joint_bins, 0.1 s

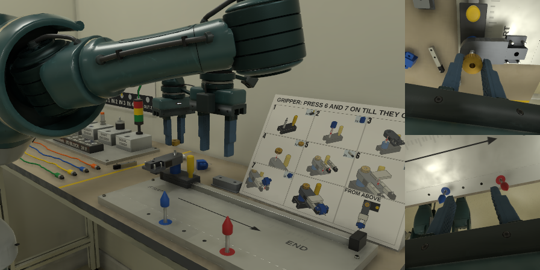R joints 118 67 -111 125 -78 88 55, 358 -268 182, -1 0 -100, 3 -100 0, 55. L joints 89 13 -90 81 89 -90 148, 489 10 124, 1 1 -100, -98 18 -1, 28. Torso joints 403. Base. Camera -199 -776 388, 69 68 -23, 70 -71 0

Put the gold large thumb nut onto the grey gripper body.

128 128 128 128 128 128 128 126 128 128 128 128 128 128 128 0 128 128 128 128
